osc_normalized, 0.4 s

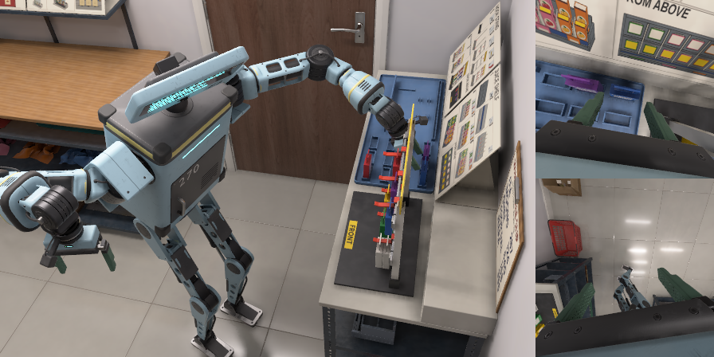R 219 -508 435, 0 -1 -100, -82 -57 1, 110. L 607 532 111, 48 16 -86, 32 -95 0, 70. Base. Camera 1097 -832 1448, -47 54 -70, 81 58 -10

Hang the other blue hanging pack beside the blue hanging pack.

[0.000, 0.000, 0.000, 0.000, 0.000, 0.000, -1.00, 0.102, 0.039, -0.187, 0.000, 0.000, 0.000, -0.28, 0.000, 0.000, 0.000]
